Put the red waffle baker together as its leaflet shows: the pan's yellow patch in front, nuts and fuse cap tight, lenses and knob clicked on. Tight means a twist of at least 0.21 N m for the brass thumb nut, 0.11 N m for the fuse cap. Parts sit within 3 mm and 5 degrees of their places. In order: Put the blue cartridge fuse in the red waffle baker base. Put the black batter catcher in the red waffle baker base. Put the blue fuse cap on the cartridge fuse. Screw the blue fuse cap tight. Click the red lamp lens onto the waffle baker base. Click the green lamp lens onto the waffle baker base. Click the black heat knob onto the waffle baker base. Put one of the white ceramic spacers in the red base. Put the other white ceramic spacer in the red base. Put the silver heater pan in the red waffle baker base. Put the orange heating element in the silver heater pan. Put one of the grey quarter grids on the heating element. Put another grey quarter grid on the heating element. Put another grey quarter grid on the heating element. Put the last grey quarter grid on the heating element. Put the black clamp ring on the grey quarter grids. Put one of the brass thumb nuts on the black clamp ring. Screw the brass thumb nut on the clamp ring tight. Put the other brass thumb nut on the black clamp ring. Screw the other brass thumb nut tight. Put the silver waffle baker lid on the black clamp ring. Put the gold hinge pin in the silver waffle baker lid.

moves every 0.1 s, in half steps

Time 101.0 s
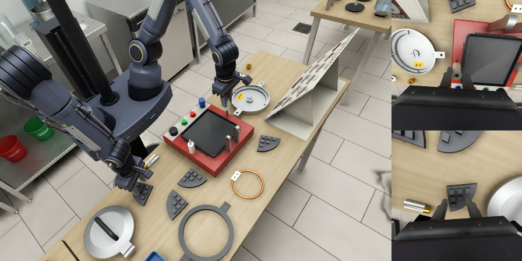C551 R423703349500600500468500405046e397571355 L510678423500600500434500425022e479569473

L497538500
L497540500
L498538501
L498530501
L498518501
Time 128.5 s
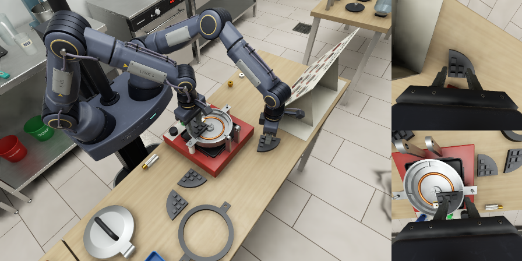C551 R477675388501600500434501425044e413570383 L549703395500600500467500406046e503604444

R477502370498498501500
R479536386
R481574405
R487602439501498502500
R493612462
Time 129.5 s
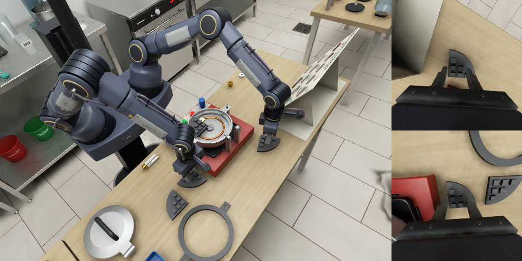C551 R473703359500600501436500424045e423584366 L549703395500600500467500406046e503604444

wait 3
R498498501
hold
hold
R498508501
R498518501
R498524501
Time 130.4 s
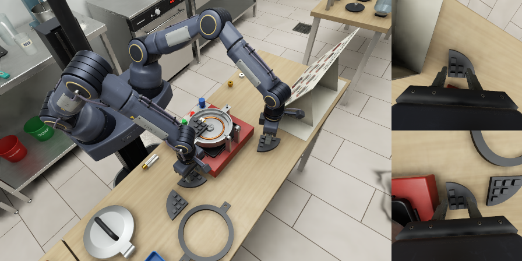C551 R473705359500600501436500424045e424585366 L549703395500600500467500406046e503604444

R498522501
R496514501
R497504500
hold
R498498501499500498460
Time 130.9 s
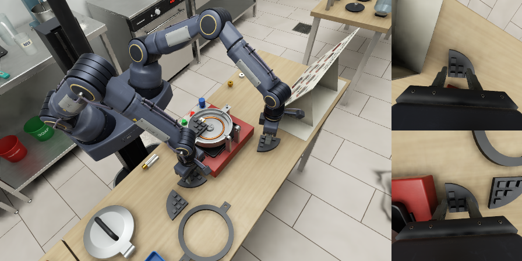C551 R473708359500600500435500424045e426587366 L549703395500600500467500406046e503604444

R498498501499500498460
R497498500500500500460
hold
hold
R498500501500500500465
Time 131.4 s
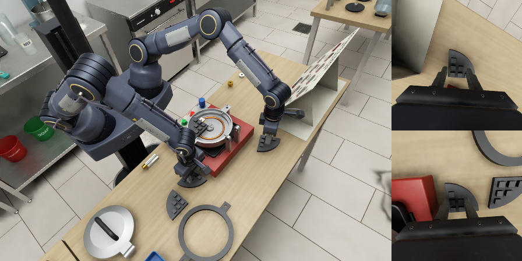C551 R473708359500600500435500424034e426587366 L549703395500600500467500406046e503604444

hold
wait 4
R498482501
R498458501
R501422504
R502396509
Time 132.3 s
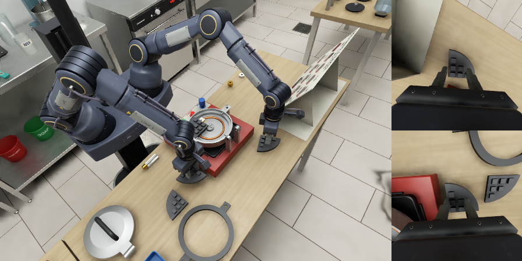C551 R473698359500600500435500424034e422582367 L549703395500600500467500406046e503604444

R507374515
R513370523500502500500
R525384541
R538414562
R555456586
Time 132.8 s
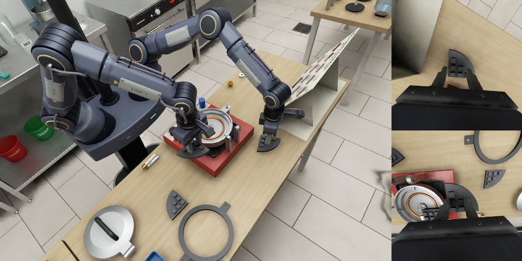C551 R480670370500600500435500424034e412571374 L549703395500600500467500406046e503604444

R565494602500502500500
R562520599
R555530586
R532534551500502497500
R514534524
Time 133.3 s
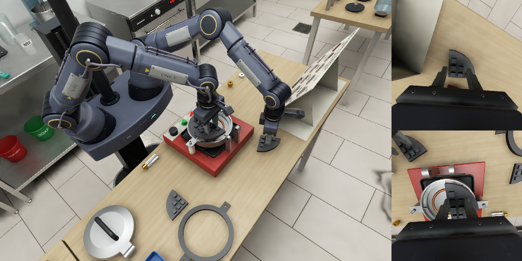C551 R494677390500600500434500425034e424579386 L549703395500600500467500406046e503604444

R502520506
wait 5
R496498498
hold
hold
hold
hold
R497500500498500501500
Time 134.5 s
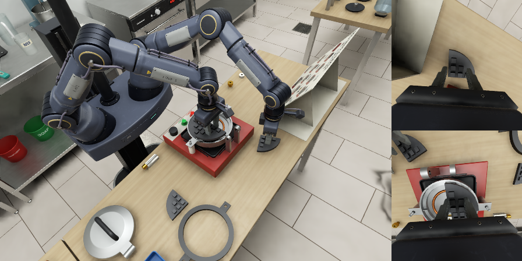C551 R494679391501600500433501425034e426580386 L549703395500600500467500406046e503604444

R497504500
R497506500
R496506498
R496508498
R497506500
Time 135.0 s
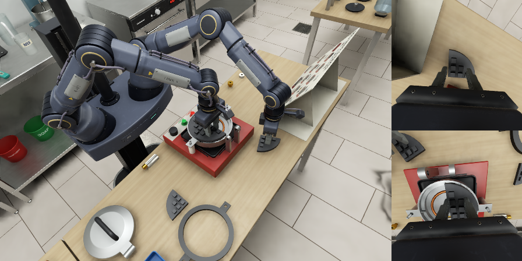C551 R494681390500600500433500425034e427581386 L549703395500600500467500406046e503604444

R497504500
R497504500
R497506500
R497506500
R497506500
